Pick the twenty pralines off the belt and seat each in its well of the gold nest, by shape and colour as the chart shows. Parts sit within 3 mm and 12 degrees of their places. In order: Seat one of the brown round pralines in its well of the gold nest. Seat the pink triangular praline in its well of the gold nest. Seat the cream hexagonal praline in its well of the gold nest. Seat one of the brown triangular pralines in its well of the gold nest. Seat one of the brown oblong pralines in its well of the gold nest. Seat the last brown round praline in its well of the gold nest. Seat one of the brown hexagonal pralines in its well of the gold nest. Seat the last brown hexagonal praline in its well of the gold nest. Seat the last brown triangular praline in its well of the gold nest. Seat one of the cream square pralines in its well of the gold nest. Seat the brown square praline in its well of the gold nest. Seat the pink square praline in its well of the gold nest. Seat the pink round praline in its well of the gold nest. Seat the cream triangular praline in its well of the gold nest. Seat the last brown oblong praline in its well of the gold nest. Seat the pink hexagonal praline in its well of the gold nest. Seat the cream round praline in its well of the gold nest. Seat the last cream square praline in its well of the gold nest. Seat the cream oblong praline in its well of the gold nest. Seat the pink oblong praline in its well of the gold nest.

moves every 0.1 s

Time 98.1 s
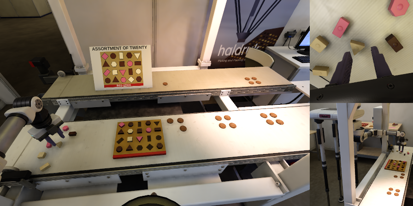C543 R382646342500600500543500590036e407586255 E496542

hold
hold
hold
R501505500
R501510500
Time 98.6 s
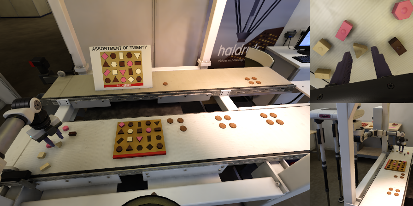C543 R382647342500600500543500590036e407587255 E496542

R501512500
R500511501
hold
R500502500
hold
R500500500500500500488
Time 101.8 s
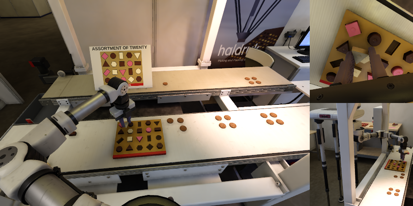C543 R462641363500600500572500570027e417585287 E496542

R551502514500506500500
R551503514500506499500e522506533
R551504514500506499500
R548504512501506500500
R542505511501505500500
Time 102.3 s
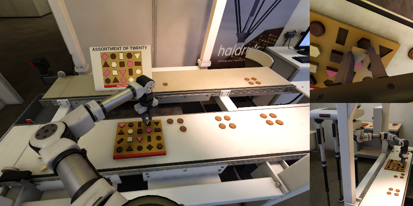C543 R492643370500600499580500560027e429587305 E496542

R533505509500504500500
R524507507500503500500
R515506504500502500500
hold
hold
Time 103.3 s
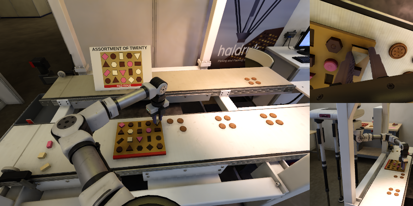C543 R503648373500600499582500557027e437589312 E496542

R500512500501501500514
R500508500501501500505
R500502500500500500500
hold
R500499500
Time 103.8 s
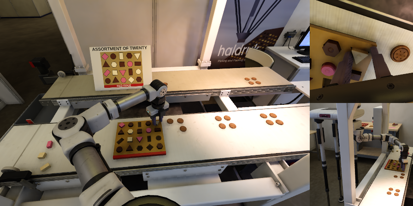C543 R503651373500600500583500556032e437590312 E496542

R499491500
R498483500500500500494
R491484499500498500500
R482490497500495500500
R469494495500491500500e482501482
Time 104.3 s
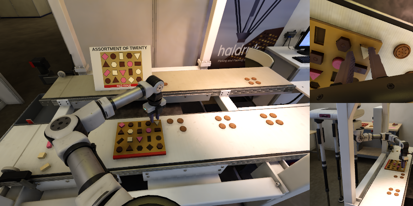C543 R498644372500600500580500560026e434587310 E496542

R459495493500489500500
R450497492500487500500
R445497492500485500500
R443498491500484500500
R442498491500484500500
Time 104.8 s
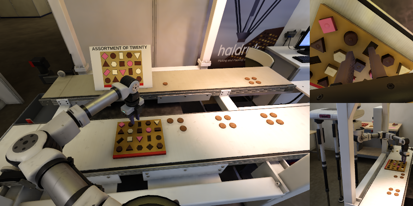C543 R470642368500600500562500579026e421586294 E496542

R443498491499485500500
R443499491499485500500e485500471
R443499491500485501500e487502472
R442500490500484501500
R443501491500484500500
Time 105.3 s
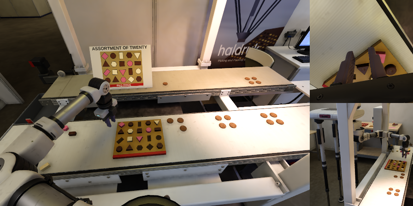C543 R440641364500600500537500593026e413586279 E496542

R443502491500485500500
R443502491500485500500
R443502491500484501500
R443503491500484501500
R443504491500485501500
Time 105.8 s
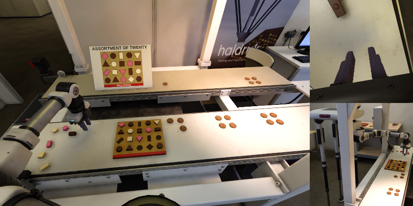C543 R410643359500600500510500600026e410585269 E496542

R449505492500487500500
R456506493500488500500e500506496
R468508495500491501500
R479509496500494501500
R489506498
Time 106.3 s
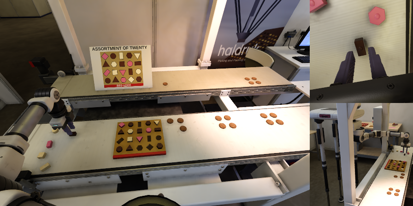C543 R392647356500600500493500600026e410588268 E496542

hold
hold
hold
R500505500
R500510500
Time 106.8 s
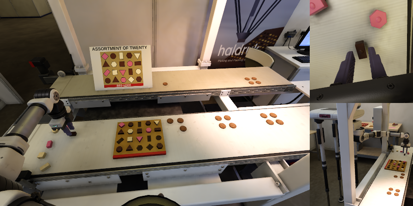C543 R391648356500600500493500600026e410588268 E496542

R500512500
R501511500
R501507500
hold
hold
R500500500500500500488
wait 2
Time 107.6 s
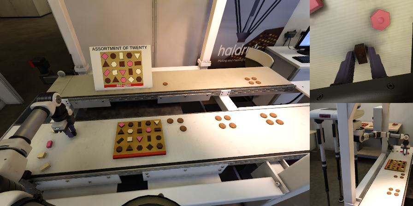C543 R391652356500600500493500600026e410590268 E496542

hold
hold
hold
R500498500
R500489500500500500496
R501479500500501500500
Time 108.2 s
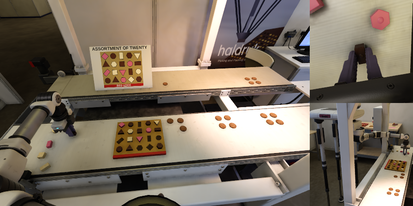C543 R391650356500600500493500600017e410590268 E496542

R507479500500507500500
R516486499500515500500
R528491498500519500500
R538493497500520499500
R545494496500520499500
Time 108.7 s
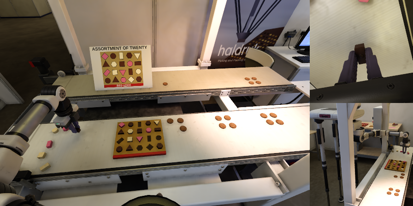C543 R402643356500600500518500598017e409586265 E496542

R550495496500519499500
R552496496499519500500
R552497496499519500500e501503504
R552498496500520499500e501504504
R552499496500520499500
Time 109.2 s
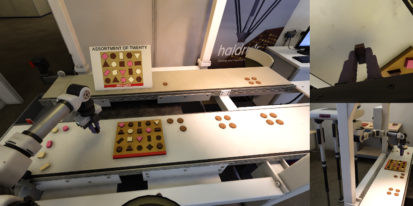C543 R429641353500600500551500586017e409586265 E496542

R552499496500519499500
R552499496500519500500
R552500496500519500500
R552501496499520499500
R552502496499520499500e507505522
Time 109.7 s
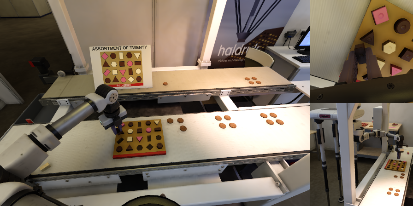C543 R457641351500600500578500563017e411585273 E496542

R551502496500519500500
R552503496500519500500
R551504496500519499500
R546504497500519499500
R539505497500519500500
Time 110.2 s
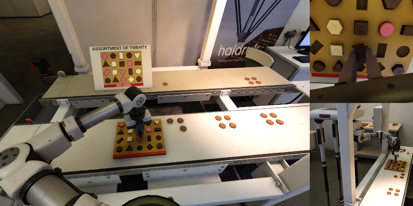C543 R481642349500600500594500535017e417586286 E496542

R529507498500520500500
R520508498500518499500
R510505499500511499500
R503502500
R500500500500501500500
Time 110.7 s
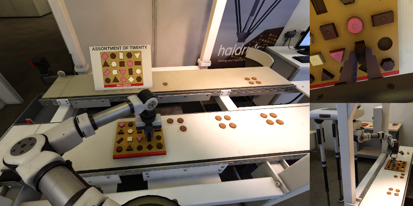C543 R492645348500600500600500508017e420587292 E496542

hold
R500500500
R500504500
R500508500
R500511500e500509499
R500511500500500500515
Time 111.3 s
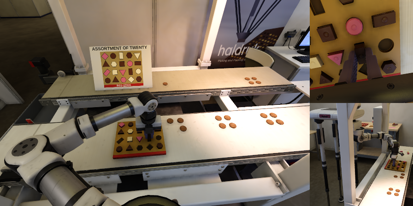C543 R492648347500600500600500507017e420589292 E496542

R500508500500500500505
hold
hold
hold
hold
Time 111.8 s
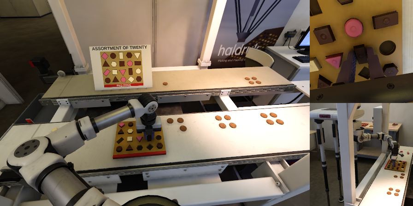C543 R492650347500600500600500507022e421590292 E496542

R499498500
R499491500
R498483500500499500513
R492484501500493500500
R484490502500486500500
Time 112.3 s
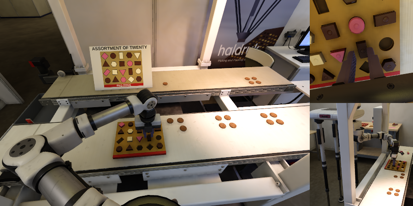C543 R491645348500600500599500511022e420587291 E496542

R472494505500482500500
R462495506500482500500
R453497507500482500500e487500473
R449498507500482501500e489500475
R447498508500482501500e490499476
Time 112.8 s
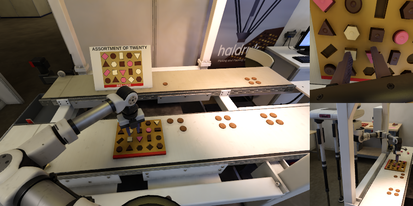C543 R470643351500600500590500543035e414587280 E496542

R447497508500482500500e492500478
R447497508500482500500
R447499508500483500500
R447500508500483501500
R447500508500482501500
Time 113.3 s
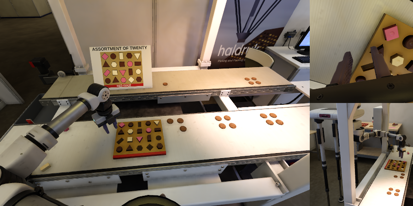C543 R442642355500600500572500569035e411586271 E496542

R447500508500482501500
R447501508500482500500
R447501508500482500500
R447502508500482501500
R448502508500483501500e502503505
